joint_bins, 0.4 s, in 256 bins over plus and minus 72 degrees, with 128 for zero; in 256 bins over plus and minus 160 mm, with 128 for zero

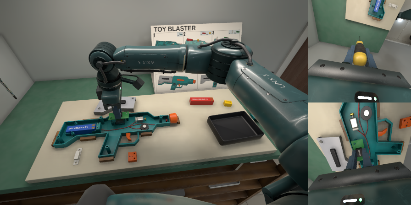R joints 88 16 -90 84 -92 89 -10, 484 -22 76, 0 0 -100, -98 21 0, 17. L joints 110 28 -87 47 95 -111 -82, 586 277 300, 0 -1 -100, -98 21 0, 29. Torso joints 345. Base. Head -19 43. Camera 108 -27 458, 69 -24 -68, -33 -95 0

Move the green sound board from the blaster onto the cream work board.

131 137 130 128 131 131 119 0 128 128 128 128 128 128 128 1 128 128 128 128 128 128
